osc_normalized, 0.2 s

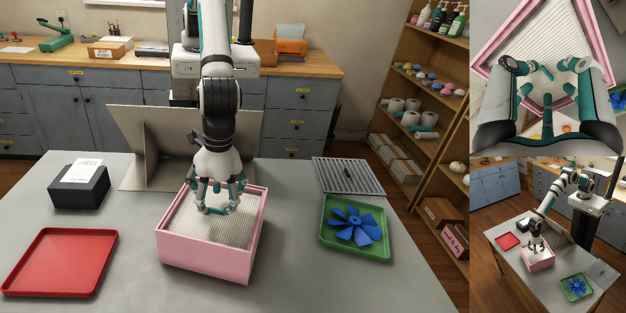R 718 12 137, 0 0 -100, 38 93 0, 60, tips 0 -38 147, 36 -12 147, 22 31 146, -22 30 147, -36 -12 147. Base. Camera 1216 -32 599, -82 13 -56, 13 99 5

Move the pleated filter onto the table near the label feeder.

[0.001, 0.001, -0.016, 0.000, 0.000, 0.000, 0.25, 0.000, 0.007, 0.000, -0.007, -0.003, 0.000, 0.000, 0.000, 0.000, 0.000, 0.000, 0.000, 0.007, 0.003, 0.000, 0.000, 0.000, 0.000]
